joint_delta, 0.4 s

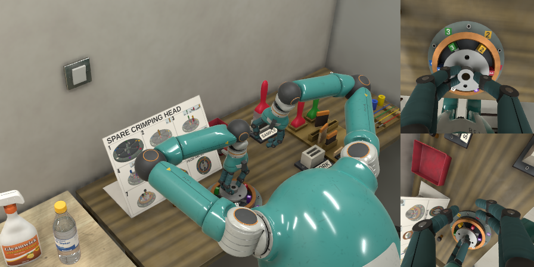R joints 109 76 -49 134 95 -97 -127, 427 -161 965, 31 6 -95, -80 -52 -29, 30, tips 0 -24 145, 12 23 147, -12 23 146. L joints 119 44 -72 119 -82 91 15, 375 8 877, 0 0 -100, 6 -100 0, 21, tips 0 19 145, 12 -19 146, -12 -19 146. Torso joints 363. Base. Camera -616 921 2172, 62 -48 -63, -60 -80 2

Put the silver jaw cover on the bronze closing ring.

R500500500500500500500501t500499500i500500500m500500500 L492498494502489495501485t500481492i500516494m500517494 B500500500
